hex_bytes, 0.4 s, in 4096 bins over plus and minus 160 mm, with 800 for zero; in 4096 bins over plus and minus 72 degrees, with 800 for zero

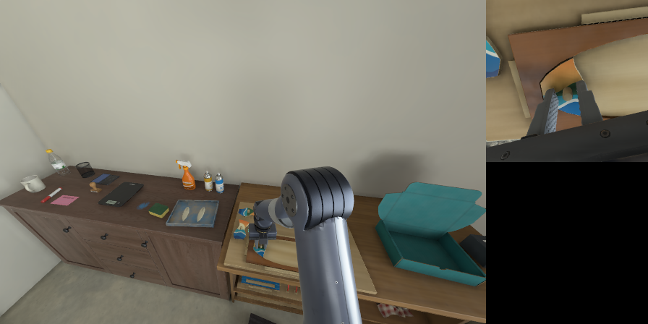R 79 689 418, 0 100 0, 100 0 1, 26. Base. Camera 732, 0 52 85, 100 0 0

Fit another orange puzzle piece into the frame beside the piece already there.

8098077DA800800800BD1800800800
